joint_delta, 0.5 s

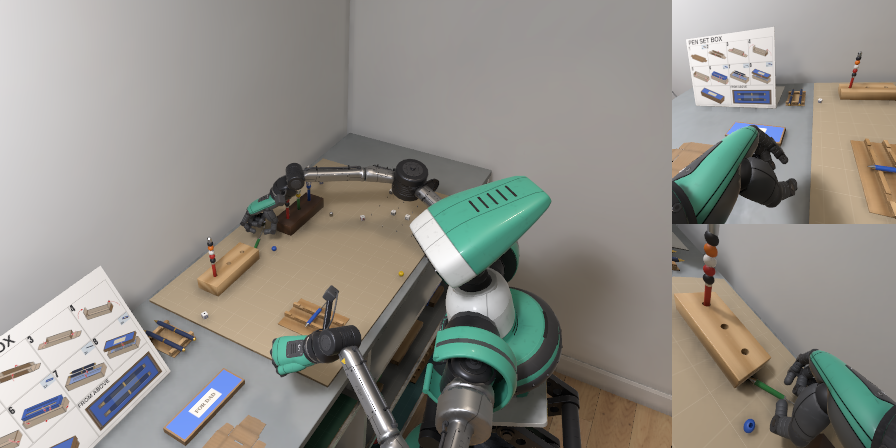R joints 127 42 -107 68 97 -56 22, 730 -245 48, -1 10 -99, 99 10 0, 12, tips 17 28 106, 18 66 108, 6 43 74, -10 40 67, -21 39 60. L joints 113 91 -68 135 88 -70 73, 468 228 108, 11 -46 -88, -97 -25 1, 12, tips 15 -28 125, 15 -67 126, 6 -44 74, -10 -40 66, -21 -39 60. Torso joints 123. Base. Camera 158 1044 1092, 21 -78 -58, -97 -26 1

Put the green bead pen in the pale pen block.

R469484501481491524500501t500500500i500500500m500500500l500500500 L500500500500500500499501t500500500i500500500m500500500r500500500l500500500 B500500500
